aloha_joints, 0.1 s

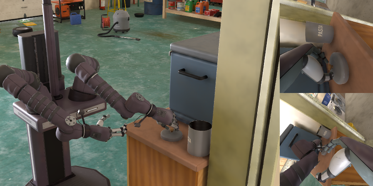R joints 37 48 39 97 53 41 -25, 582 -26 130, -28 96 0, 92 26 -28, 81, tips 15 -6 140, 23 90 141, 6 90 141, -9 32 70, -23 32 63. L joints -54 81 -65 94 -27 25 53, 694 235 44, -12 67 -74, -96 -26 -8, 18, tips 15 -18 140, 15 -66 141, 7 -35 80, -9 -32 70, -22 -32 63. Torso joints 511. Camera 1811 -983 912, -69 62 -38, 67 74 0
[-0.950, 1.417, -1.128, 1.635, -0.474, 0.432, 0.934, 0.16, 0.015, -0.018, 0.140, 0.015, -0.066, 0.141, 0.007, -0.035, 0.080, -0.009, -0.032, 0.070, -0.022, -0.032, 0.063, 0.649, 0.837, 0.680, 1.695, 0.924, 0.724, -0.439, 0.71, 0.015, -0.006, 0.140, 0.023, 0.090, 0.141, 0.006, 0.090, 0.141, -0.009, 0.032, 0.070, -0.023, 0.032, 0.063, 0.511]

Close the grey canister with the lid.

[-0.951, 1.417, -1.128, 1.636, -0.473, 0.430, 0.935, 0.11, 0.015, -0.024, 0.140, 0.015, -0.061, 0.141, 0.007, -0.035, 0.080, -0.009, -0.032, 0.070, -0.022, -0.032, 0.063, 0.649, 0.837, 0.680, 1.695, 0.924, 0.724, -0.439, 0.71, 0.015, -0.006, 0.140, 0.023, 0.090, 0.141, 0.006, 0.090, 0.141, -0.009, 0.032, 0.070, -0.023, 0.032, 0.063, 0.511]
